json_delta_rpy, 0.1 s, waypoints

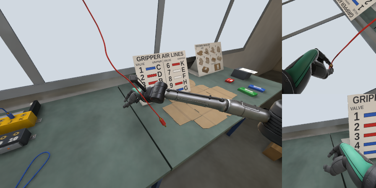R 594 56 87, 0 66 -75, 100 0 1, 17, tips 15 25 124, 15 69 125, 6 43 74, -10 40 66, -21 39 60. L 618 187 527, 61 72 -34, -76 65 0, 3, tips 15 -34 124, 16 -59 126, 7 -45 64, -10 -43 57, -21 -41 52. Base. Camera 191 -4 429, 81 -4 -58, -4 -100 1

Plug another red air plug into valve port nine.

{"right": {"position": {"x": -0.5, "y": 0.0, "z": 0.2}, "rotation": {"roll": -0.2, "pitch": -0.1, "yaw": -0.2}, "thumb": {"thumb_x": 0.1, "thumb_y": -0.2, "thumb_z": 0.0}, "index": {"index_x": 0.6, "index_y": 0.7, "index_z": -0.1}, "middle": {"middle_x": -0.2, "middle_y": 0.0, "middle_z": -0.4}, "ring": {"ring_x": -0.1, "ring_y": -0.5, "ring_z": -0.6}, "little": {"little_x": 0.1, "little_y": -0.1, "little_z": -0.2}}, "left": {"position": {"x": 0.0, "y": 0.1, "z": 0.1}, "grip": 0.00, "thumb": {"thumb_x": 0.8, "thumb_y": -8.7, "thumb_z": -2.7}, "index": {"index_x": 1.1, "index_y": 8.2, "index_z": -2.0}, "middle": {"middle_x": 0.0, "middle_y": 0.0, "middle_z": 0.1}, "ring": {"ring_x": -1.0, "ring_y": 0.3, "ring_z": -0.8}, "little": {"little_x": 0.4, "little_y": 0.1, "little_z": 0.1}}, "base": {"forward": 0.1, "left": -0.3, "turn_left": 0.0}}
